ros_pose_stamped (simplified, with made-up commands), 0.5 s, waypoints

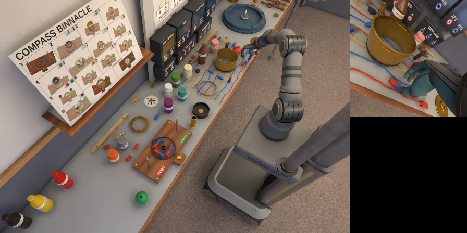R 379 -411 56, -12 3 -99, 96 -24 -12, 24, tips 13 21 105, 20 57 105, 5 58 105. Base. Camera 165 735 1069, 28 -45 -85, -83 -55 1
pose: {position: {x: 0.3794, y: -0.4111, z: 0.0556}, orientation: {x: -0.788, y: -0.613, z: 0.037, w: 0.048}}
gripper: {position: 0.0238}
thumb: {thumb_x: 0.0128, thumb_y: 0.0212, thumb_z: 0.1049}
index: {index_x: 0.0198, index_y: 0.0575, index_z: 0.1052}
middle: {middle_x: 0.0054, middle_y: 0.0578, middle_z: 0.1052}
base: {forward: 0.0000, left: 0.0000, turn_left: 0.000}

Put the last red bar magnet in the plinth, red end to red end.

pose: {position: {x: 0.3807, y: -0.4074, z: 0.0144}, orientation: {x: -0.787, y: -0.614, z: 0.037, w: 0.050}}
gripper: {position: 0.0237}
index: {index_x: 0.0197, index_y: 0.0568, index_z: 0.1053}
middle: {middle_x: 0.0054, middle_y: 0.0571, middle_z: 0.1051}
base: {forward: -0.0001, left: -0.0002, turn_left: 0.000}
